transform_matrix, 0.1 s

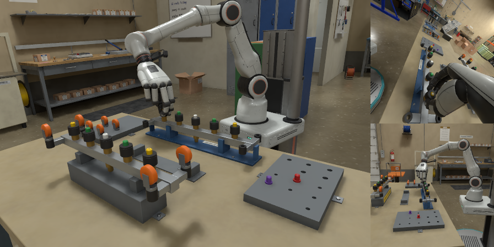R 559 -38 110, -3 0 -100, 12 99 0, 22, tips 21 45 176, 33 89 178, 8 89 177, -15 61 79, -31 60 72. Base. Camera 1085 815 402, -56 -76 -33, -79 61 -5
matrix: -0.992 0.122 -0.032 0.559 0.122 0.992 0.004 -0.038 0.032 0.000 -0.999 0.110; gripper: 0.022; thumb: 0.021 0.045 0.176; index: 0.033 0.089 0.178; middle: 0.008 0.089 0.177; ring: -0.015 0.061 0.079; little: -0.031 0.060 0.072
base: 0.000 0.000 0.000

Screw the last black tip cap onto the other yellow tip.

matrix: -0.891 0.454 -0.011 0.558 0.454 0.891 0.009 -0.038 0.014 0.003 -1.000 0.110; gripper: 0.007; thumb: 0.024 0.055 0.174; index: 0.032 0.082 0.176; middle: 0.008 0.084 0.176; little: -0.030 0.059 0.072
